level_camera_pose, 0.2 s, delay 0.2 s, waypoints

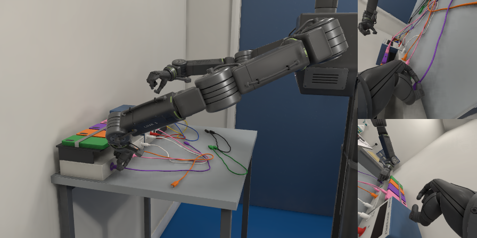R -105 225 1390, -47 77 -43, -38 -61 -69, 7, tips 15 26 90, 15 53 92, 6 36 62, -9 34 55, -18 33 50. L -176 413 1016, -31 94 14, -29 4 -96, 0, tips 16 -31 91, 16 -46 92, 6 -37 56, -9 -35 50, -18 -33 46. Base. Camera 1255, 0 24 97, 100 -1 0
R474556597453577457462439431007t500500500i500500500m500500500r500500500l500500500 L456603504469594514471504404000t500500500i500500500m500500500r500500500l500500500 B500500500

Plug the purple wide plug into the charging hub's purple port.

R473556598452577457462439431007i500501500 L455603504464592514472504404000t499496498i501505498m500500499r500500498l500499499 B500501500
